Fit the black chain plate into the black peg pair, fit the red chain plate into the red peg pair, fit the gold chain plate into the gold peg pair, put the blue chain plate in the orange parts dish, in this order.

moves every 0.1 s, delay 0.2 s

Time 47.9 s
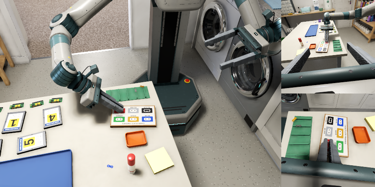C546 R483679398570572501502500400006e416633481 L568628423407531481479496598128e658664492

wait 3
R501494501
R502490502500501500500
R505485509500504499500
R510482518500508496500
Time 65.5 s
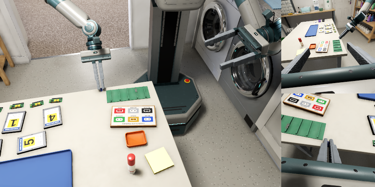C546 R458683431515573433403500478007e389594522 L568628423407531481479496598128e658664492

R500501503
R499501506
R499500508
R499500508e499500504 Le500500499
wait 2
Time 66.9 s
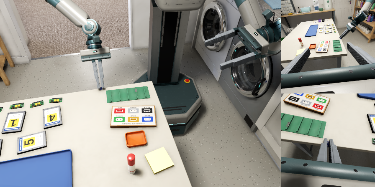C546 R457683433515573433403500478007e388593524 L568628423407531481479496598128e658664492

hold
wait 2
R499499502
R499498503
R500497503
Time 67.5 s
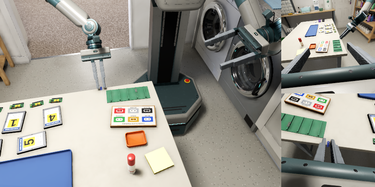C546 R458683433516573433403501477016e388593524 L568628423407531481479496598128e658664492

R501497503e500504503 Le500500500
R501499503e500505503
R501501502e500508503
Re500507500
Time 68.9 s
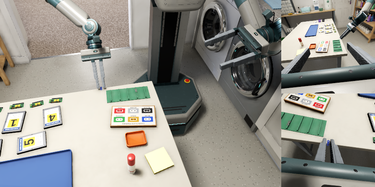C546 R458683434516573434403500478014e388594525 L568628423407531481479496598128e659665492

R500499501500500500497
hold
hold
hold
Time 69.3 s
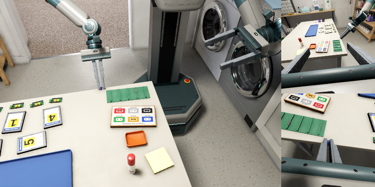C546 R458683434516573434403501478008e388594525 L568628423407531481479496598128e659665492

hold
R501496500500500501496
R501492499
R502487499
R502483499500500500509
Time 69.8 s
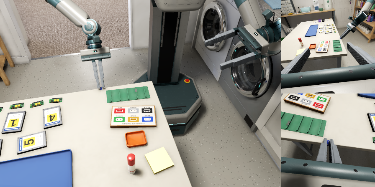C546 R457683434515573434403500478008e388594525 L568628423407531481479496598128e659665492

R506479493
R511476483
R519477470
R526480458
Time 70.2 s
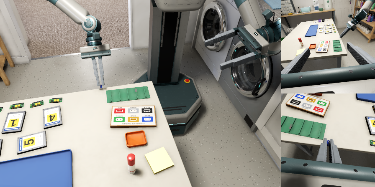C546 R458678432515573434403500478008e388593525 L568628423407531481479496598128e659665492

R532483450499500500500
R535485444
R537487442e525539440
R537490441e529534438
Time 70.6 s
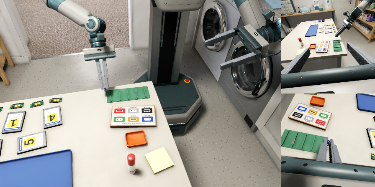C546 R466672419515573434403500478009e390600516 L568628423407531481479496598128e659665492

R537492440
R538494440
R538496440
R538498440
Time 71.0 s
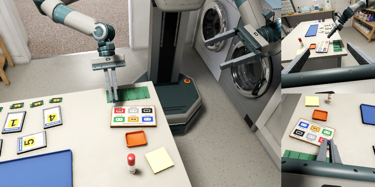C546 R477670400515573434403500478009e398611498 L568628423407531481479496598128e659665492

R537501440
R536503442e545516449
R533506448
R528509456
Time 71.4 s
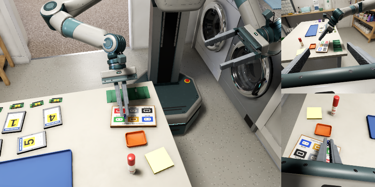C546 R489670380515573434403500478009e411619480 L568628423407531481479496598128e659665492

R520513468
R513517479
R507514489
hold
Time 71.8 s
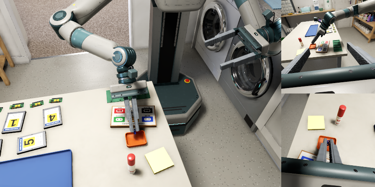C546 R498673366515573434403500478009e422623468 L568628423407531481479496598128e659665492

R501503500500500500500
hold
hold
hold
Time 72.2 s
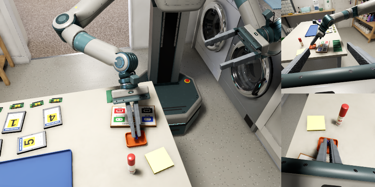C546 R499676364515573434402500478009e425626466 L568628423407531481479496598128e659665492

R500504500
R500510500
R500513501
R500512501
R500509501
R500506501
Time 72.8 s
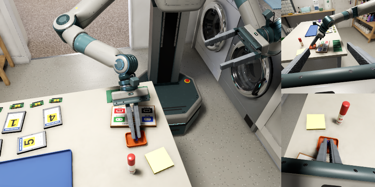C546 R499679364515573434403500478009e426627467 L568628423407531481479496598128e659665492

hold
hold
hold
R501499501
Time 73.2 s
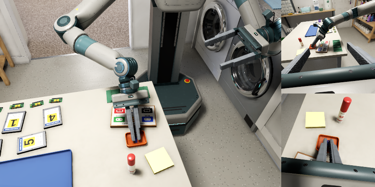C546 R498682364515573434402500478009e426628467 L568628423407531481479496598128e659665492

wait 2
R501499501500500500510
R500499501500500500508
hold
R500499501
R500498501
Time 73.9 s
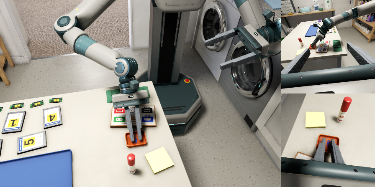C546 R499682364515573434402500478017e426628467 L568628423407531481479496598128e659665492

R500496501
R501491501
R501484501
R499473510
R495461525e483480508
R492451535500500500533
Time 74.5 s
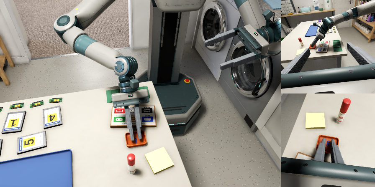C546 R499680364515573434402500478017e426627467 L568628423407531481479496598128e659665492

R492446536
R495454528
R498469516
hold
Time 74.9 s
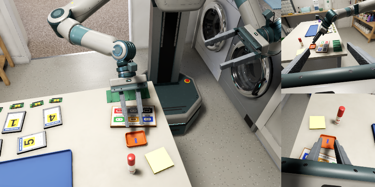C546 R496667373515573433402500478050e419621470 L568628423407531481479496598128e659665492

hold
hold
hold
hold
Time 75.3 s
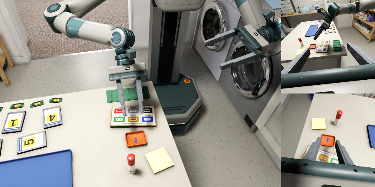C546 R496659376515573434403500478050e417617471 L568628423407531481479496598128e659665492

hold
R500499501
hold
hold
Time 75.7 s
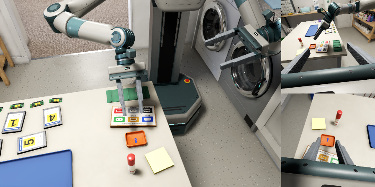C546 R496659376515573434403500478050e417617471 L568628423407531481479496598128e659665492

hold
hold
hold
hold
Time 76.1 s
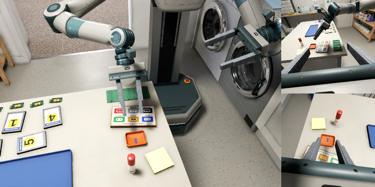C546 R496659376515573434403500478050e417617471 L568628423407531481479496598128e659665492

done
